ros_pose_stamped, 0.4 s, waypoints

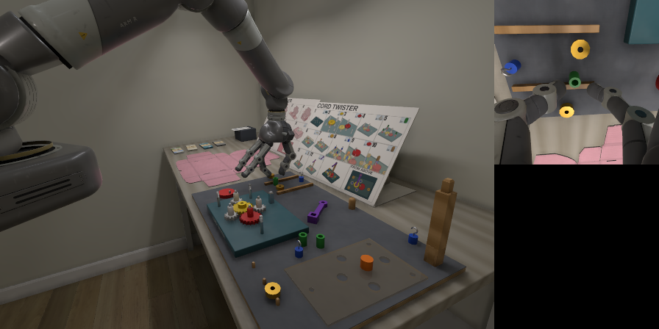R 680 -172 69, -6 4 -100, -78 62 7, 27, tips 0 -26 176, 30 122 160, 0 24 178, -30 124 157. Base. Camera -63 -547 374, 79 52 -32, 53 -85 -8
pose: {position: {x: 0.6804, y: -0.1718, z: 0.0690}, orientation: {x: 0.432, y: -0.901, z: -0.032, w: 0.016}}
gripper: {position: 0.0274}
thumb: {thumb_x: 0.0000, thumb_y: -0.0264, thumb_z: 0.1760}
index: {index_x: 0.0303, index_y: 0.1218, index_z: 0.1596}
middle: {middle_x: 0.0000, middle_y: 0.0243, middle_z: 0.1784}
ring: {ring_x: -0.0303, ring_y: 0.1242, ring_z: 0.1569}
base: {forward: 0.0000, left: 0.0000, turn_left: 0.000}

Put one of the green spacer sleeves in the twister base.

pose: {position: {x: 0.6796, y: -0.1719, z: 0.0628}, orientation: {x: 0.432, y: -0.901, z: -0.032, w: 0.016}}
gripper: {position: 0.0277}
thumb: {thumb_x: 0.0000, thumb_y: -0.0262, thumb_z: 0.1758}
index: {index_x: 0.0303, index_y: 0.1260, index_z: 0.1554}
middle: {middle_x: 0.0000, middle_y: 0.0244, middle_z: 0.1783}
ring: {ring_x: -0.0303, ring_y: 0.1244, ring_z: 0.1567}
base: {forward: 0.0000, left: 0.0000, turn_left: -0.001}
